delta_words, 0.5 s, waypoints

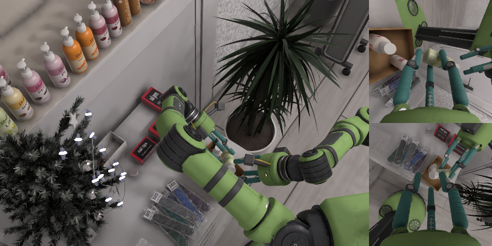R 129 997 406, -65 71 25, -26 -52 81, 43. L 94 1069 491, 65 58 -49, 66 -75 -1, 41. Camera 1891, -2 87 49, 100 3 0

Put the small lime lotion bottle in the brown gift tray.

R left 23 down 26 away 12 tipnear 1 tipleft 1 L right 0 tipaway 0 close 12
